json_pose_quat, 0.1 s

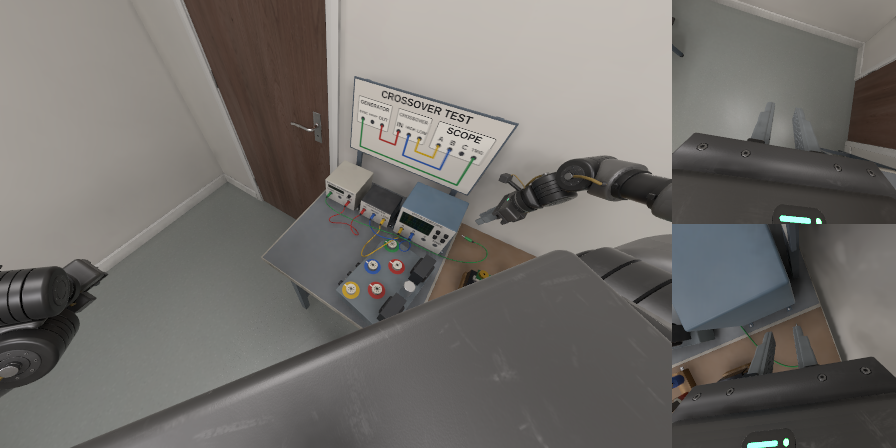R 373 -653 999, 32 21 -92, 43 -90 -6, 26. L 453 427 1149, 47 38 -79, 62 -79 -1, 26. Base. Camera 118 -24 1620, 54 -20 -82, -34 -94 0
{"right": {"position": [0.373, -0.653, 0.999], "rotation": [0.071, -0.957, -0.213, -0.183], "gripper": 0.026}, "left": {"position": [0.453, 0.427, 1.149], "rotation": [0.110, -0.895, -0.309, -0.302], "gripper": 0.026}, "base": [0.000, 0.000, 0.000]}

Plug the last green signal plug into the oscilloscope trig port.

{"right": {"position": [0.366, -0.662, 0.974], "rotation": [0.060, -0.954, -0.237, -0.172]}, "left": {"position": [0.452, 0.426, 1.148]}}
